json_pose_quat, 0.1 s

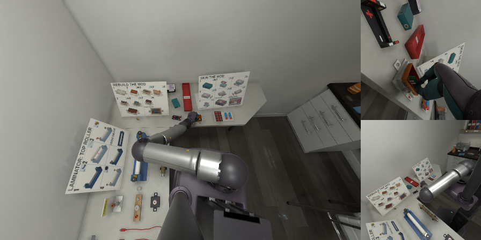R 484 107 872, 24 -59 -77, 97 18 16, 0, tips 15 37 124, 16 53 126, 6 45 62, -10 43 56, -22 42 50. Base. Camera 4 166 1771, 45 7 -89, 16 -99 0
{"arm": {"position": [0.484, 0.107, 0.872], "rotation": [0.301, 0.622, 0.707, -0.151], "gripper": 0.000, "thumb": [0.015, 0.037, 0.124], "index": [0.016, 0.053, 0.126], "middle": [0.006, 0.045, 0.062], "ring": [-0.010, 0.043, 0.056], "little": [-0.022, 0.042, 0.050]}, "base": [0.000, 0.000, 0.000]}

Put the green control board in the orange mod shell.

{"arm": {"position": [0.484, 0.107, 0.867], "thumb": [0.016, 0.049, 0.120], "index": [0.018, 0.041, 0.122], "middle": [0.006, 0.045, 0.063], "ring": [-0.011, 0.043, 0.056]}}
